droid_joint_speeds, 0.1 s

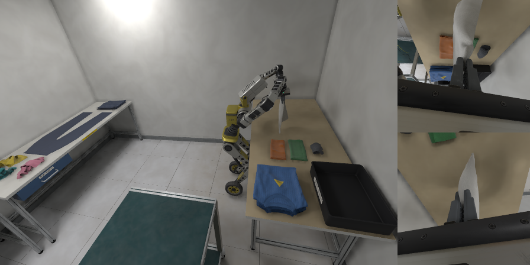R joints 140 23 -95 85 -51 98 -25, 383 -51 1165, 17 11 -98, -99 0 -17, 3. L joints 139 49 -93 89 -43 94 141, 383 160 1197, 15 -48 -86, 98 -1 18, 4. Torso joints 298. Base. Camera 148 -1687 1913, -29 79 -54, 96 26 -13

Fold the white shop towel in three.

[0.01, 0.03, 0.01, 0.09, 0.02, -0.02, 0.06, 1.00, 0.01, 0.06, 0.01, 0.13, 0.01, -0.04, 0.06, 0.98, 0.000, 0.000, 0.000, 0.00]
